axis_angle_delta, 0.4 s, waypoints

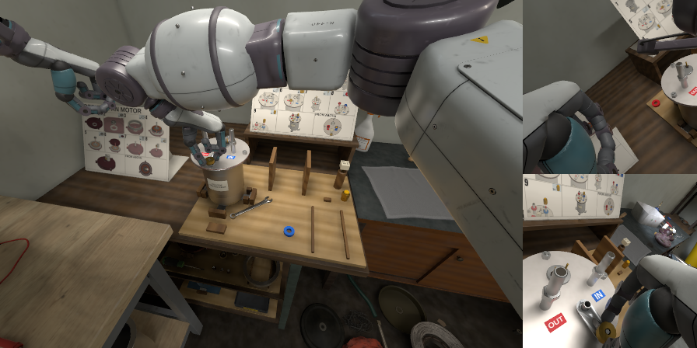R 653 245 254, 0 1 -100, 45 -89 -1, 8, tips 13 37 153, 29 75 155, 9 55 87. L 633 514 371, 0 0 -100, -98 19 0, 0, tips 24 -50 133, 30 -64 135, 9 -56 79. Base. Head 11 40. Camera 228 16 575, 75 14 -64, 19 -98 0

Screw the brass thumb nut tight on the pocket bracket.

right position: -0.1 0.0 0.1; rotation: 0.26 0.26 -0.93 0.1; gripper: 1.5; thumb: 0.9 -0.5 0.0; index: -0.6 0.6 0.0; middle: 0.0 0.0 -0.2
left position: 0.0 0.0 0.0; thumb: 0.2 -0.9 -0.4; index: 0.0 0.7 -0.4; middle: 0.0 0.0 0.0
base: 0.0 0.0 0.0
